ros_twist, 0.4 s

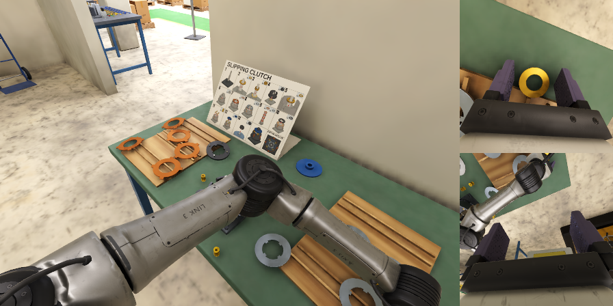R 534 1 437, 0 0 -100, 0 -100 0, 94. L 574 -51 25, 21 -45 -87, -92 -40 -1, 62. Base. Camera 204 72 614, 39 65 -65, 86 -52 0

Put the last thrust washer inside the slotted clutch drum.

right_twist: {linear: {x: 0.000, y: 0.000, z: 0.000}, angular: {x: 0.00, y: 0.00, z: 0.00}}
right_gripper: {position: 0.094}
left_twist: {linear: {x: 0.000, y: 0.000, z: 0.000}, angular: {x: 0.00, y: 0.00, z: 0.00}}
left_gripper: {position: 0.036}
cmd_vel: {linear: {x: 0.000, y: 0.000}, angular: {z: 0.000}}
